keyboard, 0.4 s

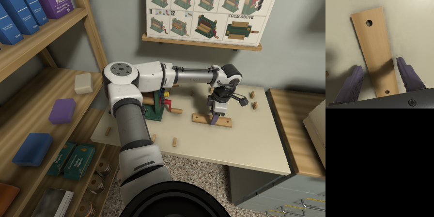R 225 571 438, -1 100 0, -18 -1 -98, 58. Base. Head 10 50. Camera 604, 0 76 65, 100 0 0

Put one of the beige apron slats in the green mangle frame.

> f16
